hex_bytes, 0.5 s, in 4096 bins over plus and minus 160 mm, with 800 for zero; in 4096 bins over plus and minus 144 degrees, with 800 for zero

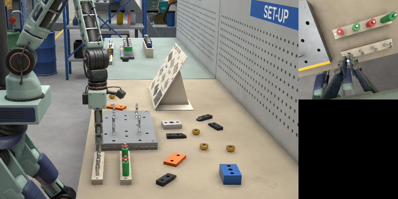R -169 545 1321, 0 100 0, 7 0 -100, 10. Base. Camera 630, 0 29 96, 100 -1 0

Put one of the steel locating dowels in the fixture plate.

AC03E370A800800800FFF800800800
